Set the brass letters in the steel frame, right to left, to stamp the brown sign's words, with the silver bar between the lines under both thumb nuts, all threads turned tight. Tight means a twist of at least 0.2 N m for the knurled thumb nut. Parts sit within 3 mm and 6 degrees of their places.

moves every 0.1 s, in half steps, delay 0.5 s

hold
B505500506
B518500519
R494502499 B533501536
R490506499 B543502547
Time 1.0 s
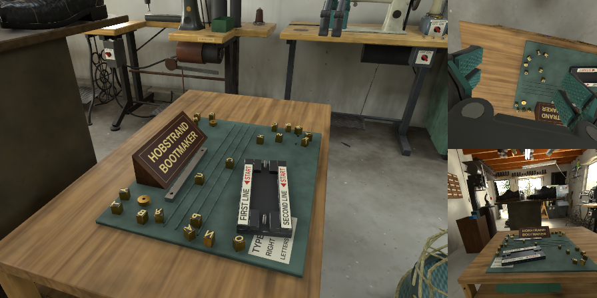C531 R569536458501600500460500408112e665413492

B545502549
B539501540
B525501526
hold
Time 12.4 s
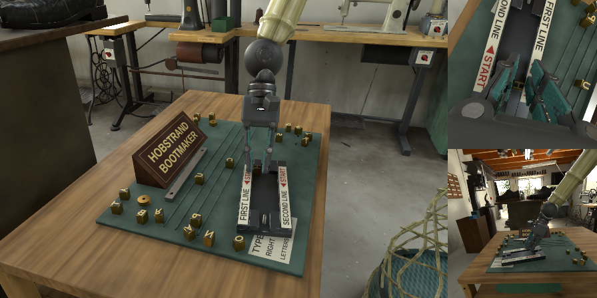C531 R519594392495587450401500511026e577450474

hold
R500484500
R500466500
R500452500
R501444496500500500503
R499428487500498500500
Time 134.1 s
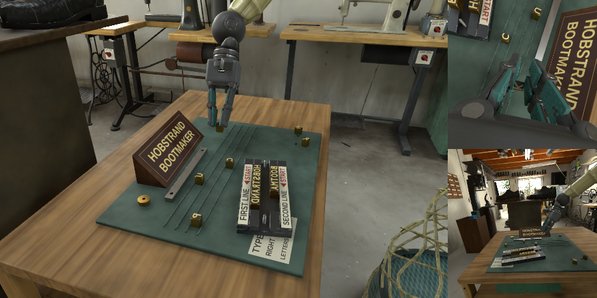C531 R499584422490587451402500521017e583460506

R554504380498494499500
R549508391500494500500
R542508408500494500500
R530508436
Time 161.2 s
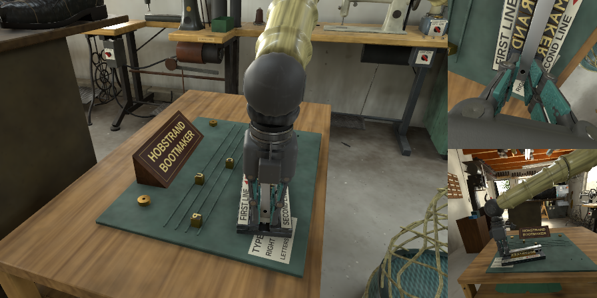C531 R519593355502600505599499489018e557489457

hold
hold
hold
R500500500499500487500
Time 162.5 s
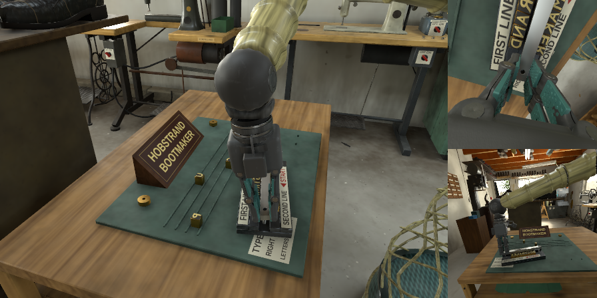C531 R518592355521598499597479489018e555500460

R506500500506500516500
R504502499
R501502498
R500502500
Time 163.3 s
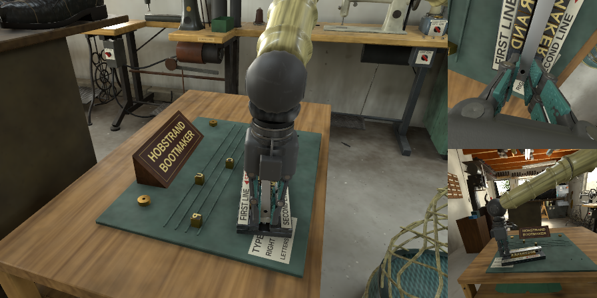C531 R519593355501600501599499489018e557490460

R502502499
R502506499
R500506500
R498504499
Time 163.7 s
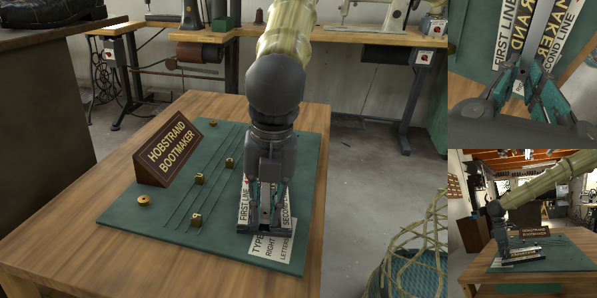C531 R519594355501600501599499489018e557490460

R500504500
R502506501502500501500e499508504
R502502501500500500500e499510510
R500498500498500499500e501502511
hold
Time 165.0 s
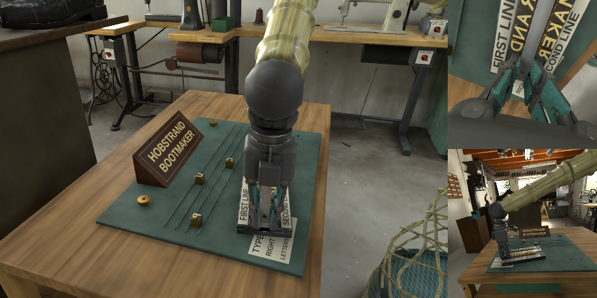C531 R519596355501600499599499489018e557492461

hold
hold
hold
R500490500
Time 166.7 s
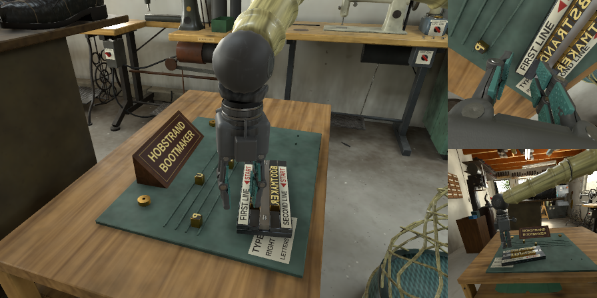C531 R501587360501600499597499523040e556497462

R417522523501452502500
R448524515501470502500
R476516506501484504500
hold
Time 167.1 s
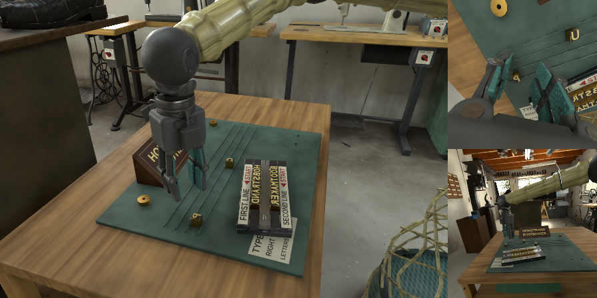C531 R475587368502600500574498567040e554508453

R498500499
hold
R500502500
R499516502
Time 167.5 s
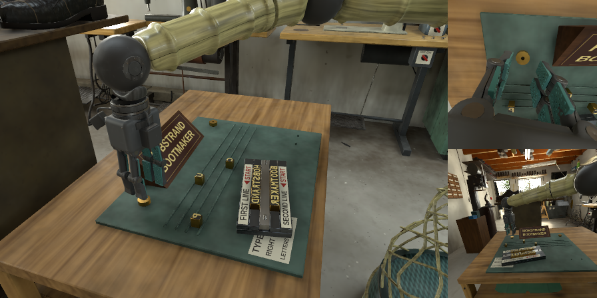C531 R460591372502600500551499586040e553515445

R497532503500500500494
R498534501
R500526500
R500514500
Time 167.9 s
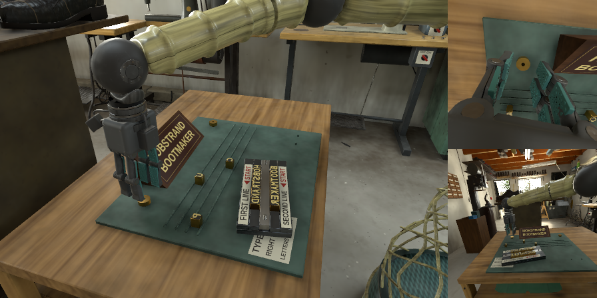C531 R459592372501600500549499587040e553515444

R500506500
R500502500
R502500501500500500487
hold
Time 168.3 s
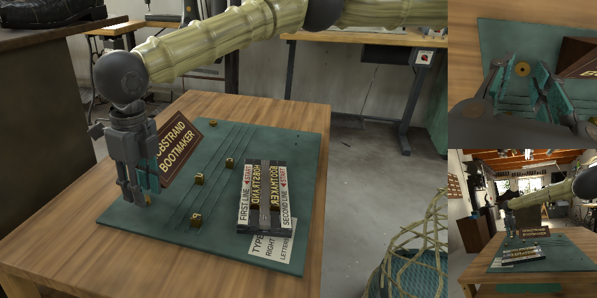C531 R459597372501600500549499587034e553518444

hold
hold
hold
hold
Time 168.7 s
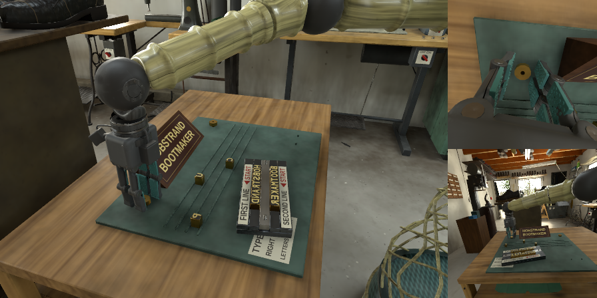C531 R459599372501600500549499587034e553519443

R501482498
R503464497e502486509
R518448495500488500500
R538448490500472500500
R569458482500450500500
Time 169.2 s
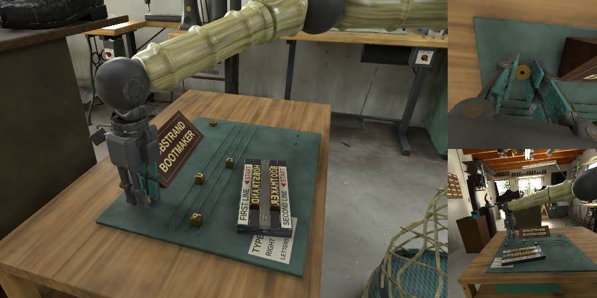C531 R459599373501600500549499587023e553519444

R599474471500430500500e505464566
R617490468501418498500e507474564
R624498465499414498500e506480554
R626500464499412496500e507484543
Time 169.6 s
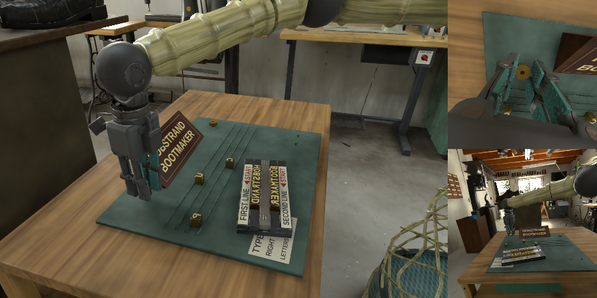C531 R463590371500600501540499592023e553513448

R625500466501412496500e506492537
R621504467501414498500e503498526
R613510467499420498500e502504517
R584512475499440496500e500504506
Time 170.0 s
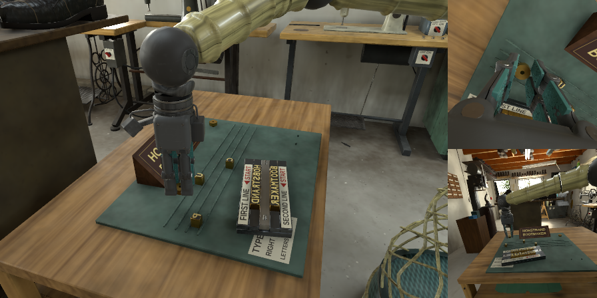C531 R486587365499600501484499599023e554506461

R554514484501462496500e500504500
R527510493501480498500e499506498
R509504496
hold
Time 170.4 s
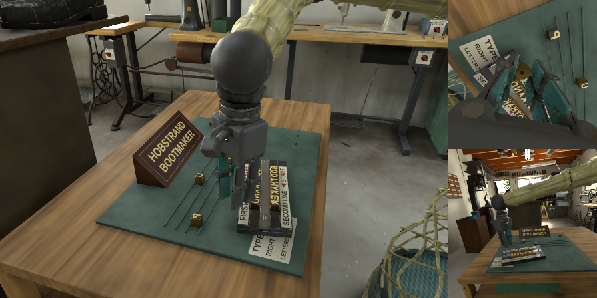C531 R509587359499600501434499575023e555504466

hold
hold
R500504500
R500508500
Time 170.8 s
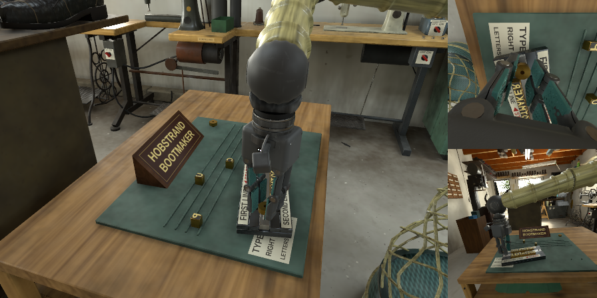C531 R519589356500600501417500556023e555505467

R500508500
R502504501
R502504501
R500506500
R500508500
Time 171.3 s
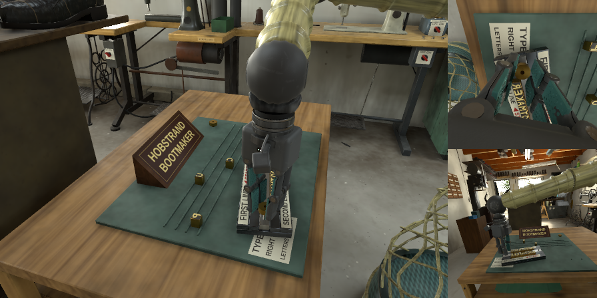C531 R519590356501600500418500557023e555505467

R500508500
hold
hold
R500502500500542500500e500500500
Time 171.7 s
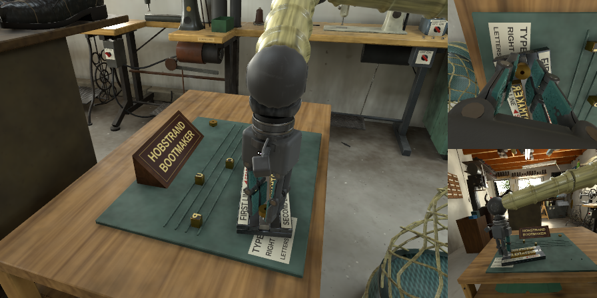C531 R519591356500600500418500557023e555506467

R501500498500584500500e501494498
R501500498500602500500
R501500498499602502500e502482494
R501500498501602502500e502486494
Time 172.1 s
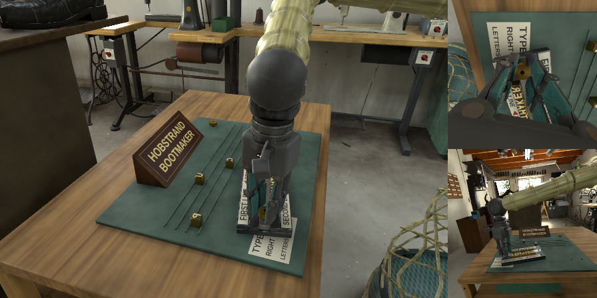C531 R519592356500600500418500557023e555506467

R501500498504602501500
R501502498506602502500e501476480
R501502498512602503500e501476467
R499502498515602504500e500474454
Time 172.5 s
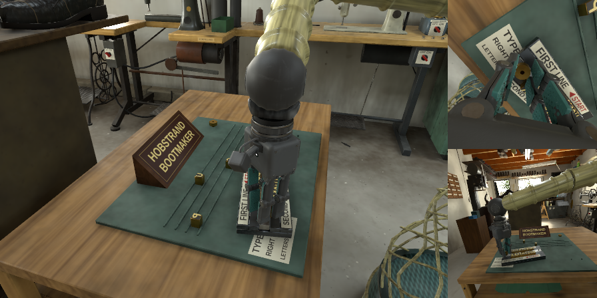C531 R519592356500600500472500596023e555503466

R499504496519600507500e501472444
R499504496522600512500e502470438
R499504496521602516500
R499506498519604520500e506470439
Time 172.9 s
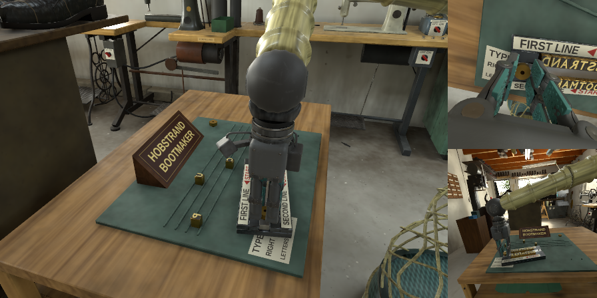C531 R519592356501600505546495589023e555498462

R499506498519604522500e507478444
R499504498516602525500
R499504498511602528500e510474463
R500502500506602531500
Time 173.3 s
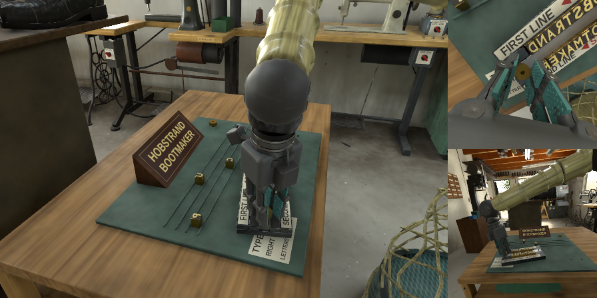C531 R519593355502598519594491532023e556491449

R500500500504602532500e510470478
R500500500506602533500
R500500500506600531500e514470473
R500500500506602533500
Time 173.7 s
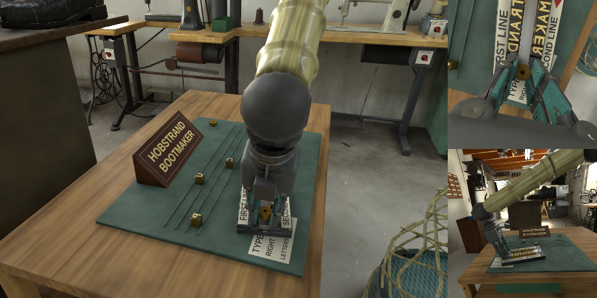C531 R519593355504596529590509457024e558486439

R500500500505604535500e517466469
R501498498505606535500
R501498498503606534500e520464464
R501498498502602532500e511482484
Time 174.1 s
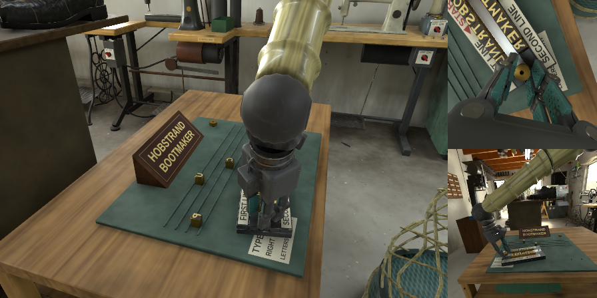C531 R519594355504596529532526409024e561479434

R501498498502594530500e504494495
R501498498503588528500e502496499
R501498498503586528500e500498500
R501498498503586528500e503494497
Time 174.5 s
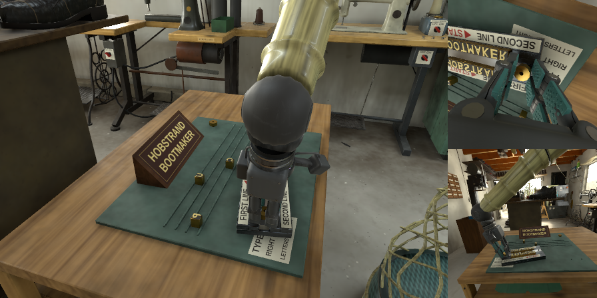C531 R519594355504595530462529412024e564474428

R501498498502572523500e498502506
R501498498501540513500
hold
hold
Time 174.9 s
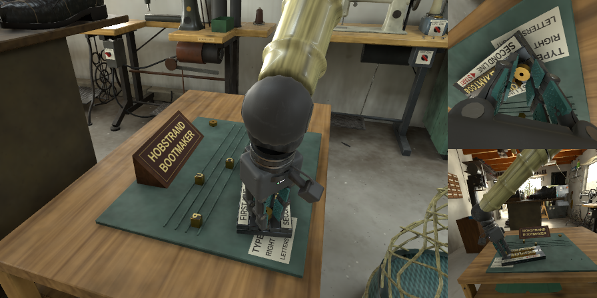C531 R519594355503595530410516459024e565471426

R500498500497456487511e490516522
R500498500495412472500
R500500500495394465500e479540538
R500500500497394466500e480542536
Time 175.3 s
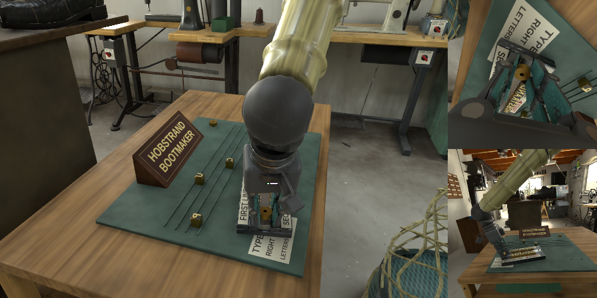C531 R519594355503595530400504500023e565471426

R500502500496396468500
R500500500496398470500e486532527
R500500500496398470500
R499500502496400468500e488534522
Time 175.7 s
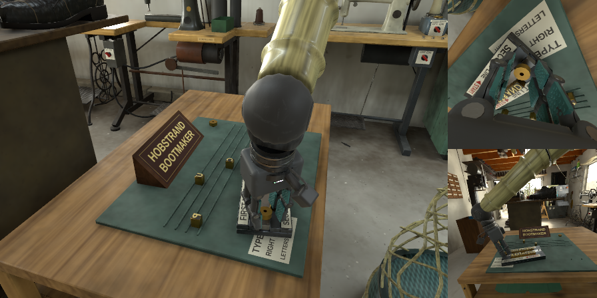C531 R519593355504596529410516460034e563474429

R500500500496400468500e488534520
R501502498496400470500e489532516
R500500500496400470500e491528516
R500500500498400470500e492528512
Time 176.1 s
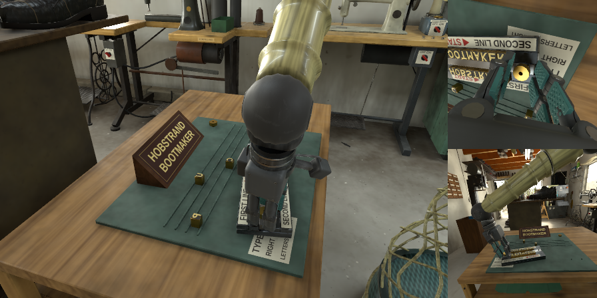C531 R519593355504596529479529407034e559484437

R500500500496398470500
R502500499496398470500e494524513
R502500501496400470500
R502502501496400468500e495524511
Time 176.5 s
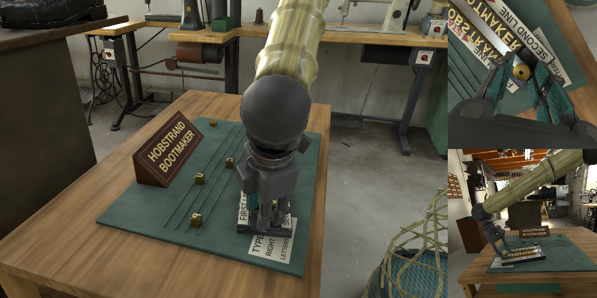C531 R519593355504596529554522419034e557490441

R498500499496398470500e494526513
R500500500496398470500
R500500500498398470500e496520505
R500500500498400470500
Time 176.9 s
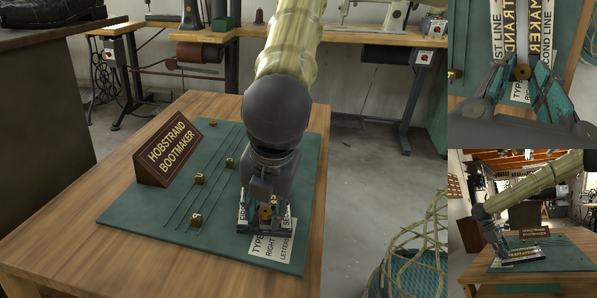C531 R519594355504596529598502479034e556495444

R502502501496400468500e496524507
R500500500496400470500
R500500500496398470500e498516508
R502498499496398470500e498516508
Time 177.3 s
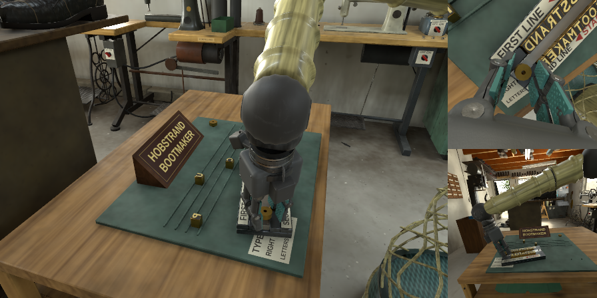C531 R519593355504596529583481552034e555500446

R502500501496400468500e498518508
R500500500496400468500e498516506
R500500500496402470500e498514501
R500500500496402470500e499512504
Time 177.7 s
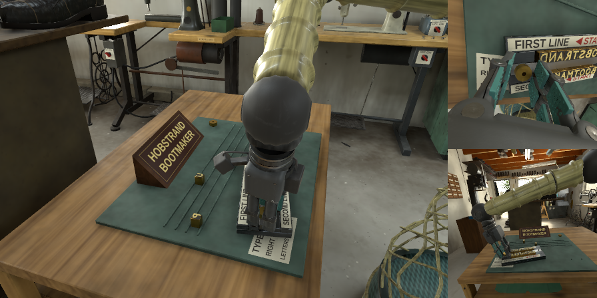C531 R519594355504596529520471594034e554504447

R500500500498424479500
R500500500499464489500
R500498500501514504487e499504502
R500500500503562519500
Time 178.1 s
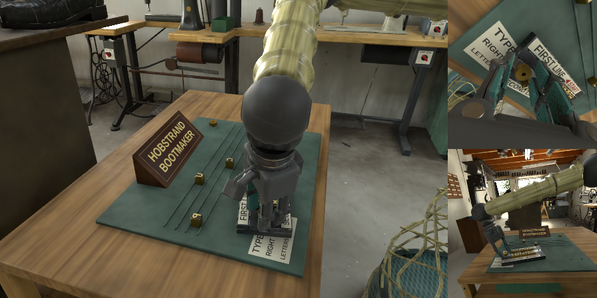C531 R519594355504596529445478581034e554507449

R500502500503588528500e502490501
R502500499502598530500e501488496
R501500498504600530500e502488494
R501500498504600530500e502488494
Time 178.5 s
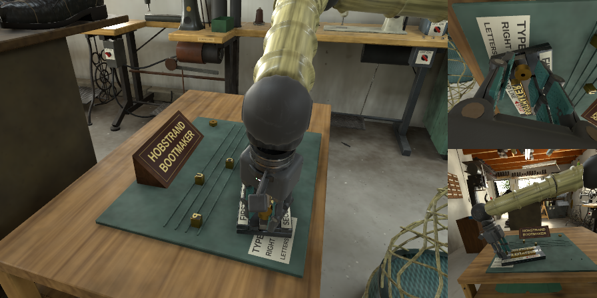C531 R519593355504596529423484562034e553508449

R501500498504598530500
R501500498504598530500e502484492
R501498498506600531500e502486492
R501498498504600532500
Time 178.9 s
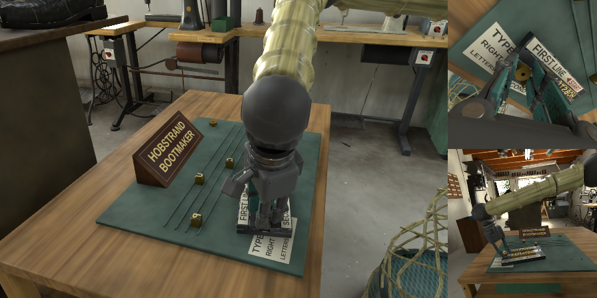C531 R519594355504596529475473593024e554506449

R501498498504598532500e504480495
R501498498504598530500
R501498498504600530500e503482488
R501498498504598530500e504482493
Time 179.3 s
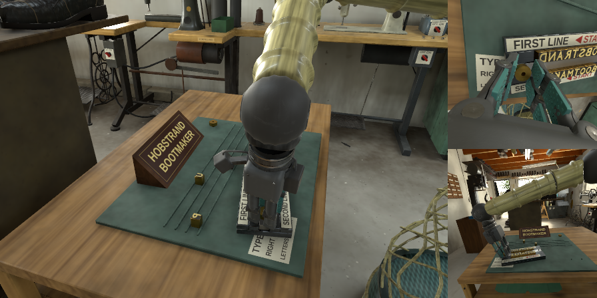C531 R519594355505596529558474577024e554503447

R501498498504598532500e504480493
R501496498504598532500
R501498498504600530500e506476487
R502498501504600530500
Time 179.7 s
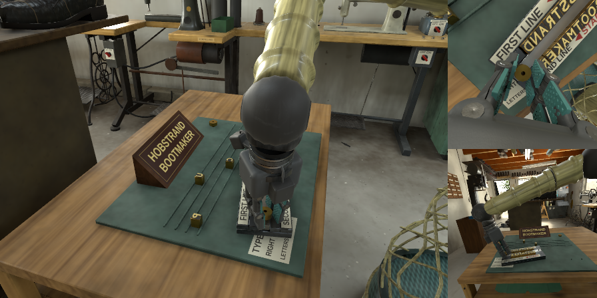C531 R519594355504595529598491516024e555498445

R502500501504598530500e506478487
R502498501504598530500
R502498499504598530500e507474481
R502498499506600531500e509474482
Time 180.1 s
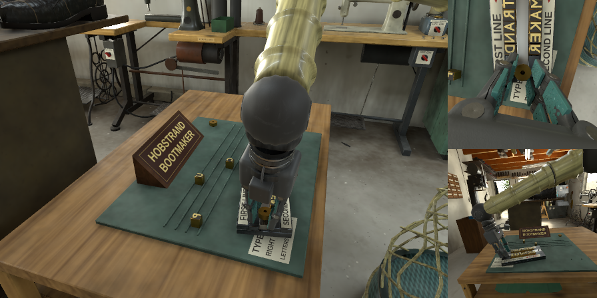C531 R519594355504596529588510454024e556495444

R502498499506602533500
R501498498504604532500e511468476
R501498498504604532500
R501498498504604532500e512470478
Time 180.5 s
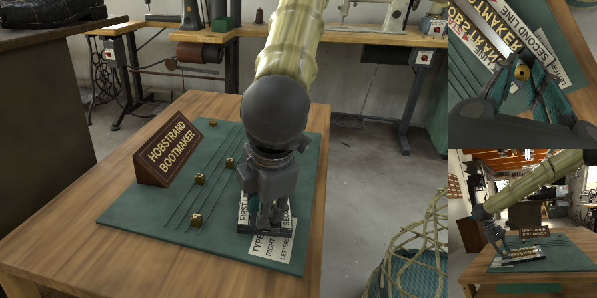C531 R519594355504596529521527406024e557488440

R501496498504604532500
R501498498504604532500e516468473
R501498498504602532500
R501496498504596530500e519466468
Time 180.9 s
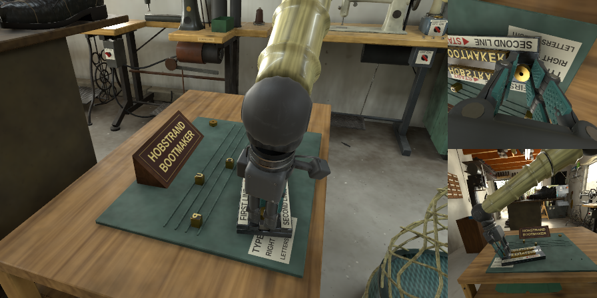C531 R519594355504596529444527422024e560481435

R501496498503560519500
R501498498500522508500
hold
hold
